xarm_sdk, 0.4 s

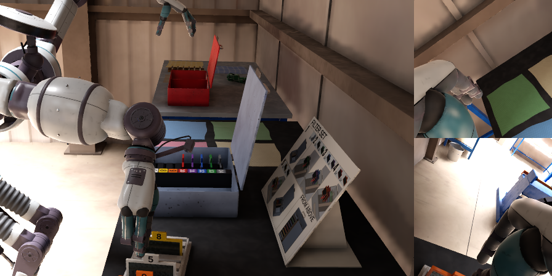R 654 -909 1000, 0 -4 -100, -19 -98 4, 2, tips 22 42 154, 24 74 155, 8 54 93. L 686 307 1282, 0 0 -100, -100 0 0, 119, tips 21 13 152, 30 -130 154, 6 -130 154. Base. Camera 745 -1747 1535, 4 94 -34, 100 -3 3
right.set_servo_cartesian([653.5, -909.0, 999.9, 177.8, -0.7, -11.0])
right.set_gripper_position(14)
right.move_thumb(21.5, 41.9, 153.6)
right.move_index(24.4, 74.4, 155.4)
right.move_middle(8.1, 54.0, 92.8)
left.set_servo_cartesian([685.7, 306.7, 1281.7, -179.9, 0.0, -90.0])
left.set_gripper_position(850)
left.move_thumb(21.4, 13.5, 151.9)
left.move_index(30.0, -129.6, 153.6)
left.move_middle(5.8, -130.1, 154.5)
base.move(0.0, 0.0, 0.0)

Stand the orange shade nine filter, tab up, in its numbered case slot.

right.set_servo_cartesian([654.0, -912.7, 967.6, 177.9, -0.6, -14.6])
right.set_gripper_position(12)
right.move_thumb(21.5, 42.0, 153.6)
right.move_index(24.4, 74.6, 155.5)
right.move_middle(8.1, 54.0, 93.0)
left.set_servo_cartesian([686.1, 306.6, 1281.7, -180.0, -0.1, -90.0])
base.move(-0.1, -0.1, 0.0)
